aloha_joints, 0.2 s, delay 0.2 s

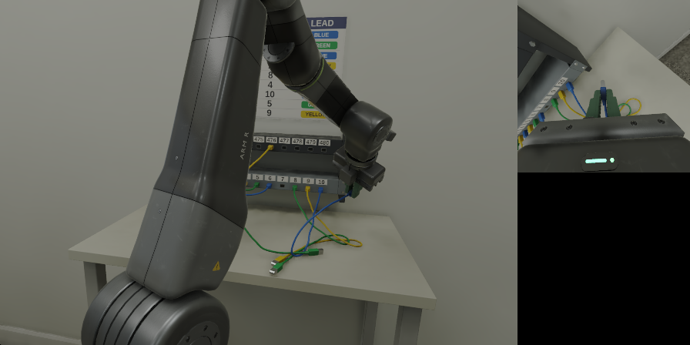R joints 6 27 83 28 37 -3, 646 -54 929, 60 22 -77, -20 -89 -41, 10. Torso joints 312. Base. Camera -145 -244 1144, 84 50 -22, 51 -86 3
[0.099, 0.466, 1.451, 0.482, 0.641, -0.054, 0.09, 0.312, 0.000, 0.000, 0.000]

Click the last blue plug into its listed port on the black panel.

[0.271, 0.492, 1.339, 1.082, 1.159, -0.444, 0.00, 0.312, 0.000, 0.000, 0.000]
